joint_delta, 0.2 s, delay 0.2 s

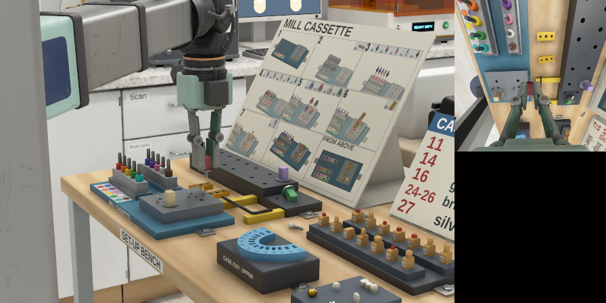R joints 53 94 122 121 0 -93 -53, 468 -564 81, 0 0 -100, 0 -100 0, 11. Torso joints 625. Camera -529 -24 390, 84 -49 -25, -50 -86 -1

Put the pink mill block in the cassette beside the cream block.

R488484487487501514512489
